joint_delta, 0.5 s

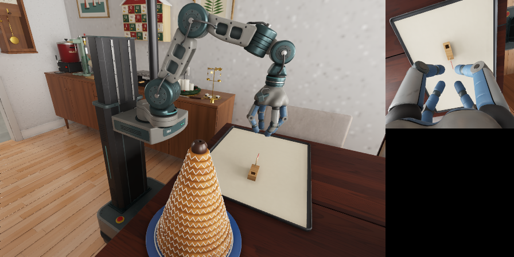R joints 30 -48 18 95 0 68 -106, 577 38 191, -1 0 -100, -56 83 0, 38, tips 0 -28 158, 29 0 158, 0 29 158, -29 0 158. Torso joints 530. Base. Camera 684 -660 478, -46 78 -41, 85 52 4

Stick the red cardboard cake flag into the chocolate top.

R503476584553495359426501t500500500i500500500m500500500r500500500 B500500500
